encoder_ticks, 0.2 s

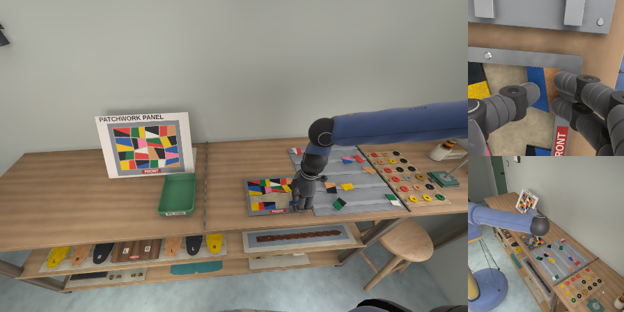R joints 96 56 -118 129 -70 -12 -22, 542 -313 25, 0 0 -100, -100 -2 0, 12, tips 0 -18 177, 15 17 178, -15 17 178. Torso joints 717. Base. Head -5 45. Camera 137 -13 730, 71 -5 -71, -8 -100 0
3141,2690,709,3512,1247,1917,1799,12,0,-18,177,15,17,178,-15,17,178,717,0,0,2048,1996,2557

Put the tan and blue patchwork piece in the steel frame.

3141,2690,709,3512,1245,1916,1800,18,0,-22,177,15,20,178,-15,20,178,717,0,0,2048,1997,2557
